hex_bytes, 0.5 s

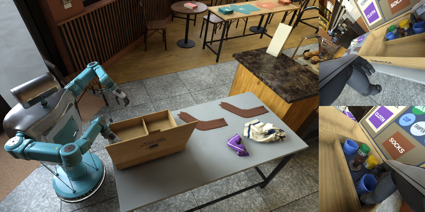R -288 1094 708, 8 100 -5, 78 -9 -62, 56, tips 15 11 124, 22 82 125, 4 82 125. L -298 1004 1037, 0 100 0, -95 0 31, 40, tips 15 -19 124, 21 -74 125, 4 -74 125. Base. Camera 1162, -1 70 71, 100 2 0

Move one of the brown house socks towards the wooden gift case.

8098206638008047E3688800800800800800800800800800800800800800800800958800800800800800800800800800800800800
